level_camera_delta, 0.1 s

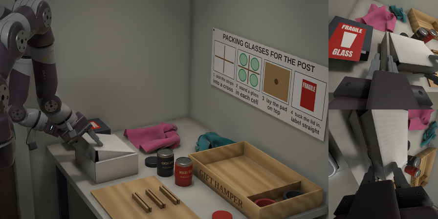R -224 734 1549, 50 82 28, 71 -57 40, 46. L -293 749 1681, 83 49 27, 39 -16 -91, 20. Base. Camera 838, 0 36 93, 100 -1 0

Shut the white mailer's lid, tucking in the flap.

R500501500500500500499 L500502499500500501499 B500500500
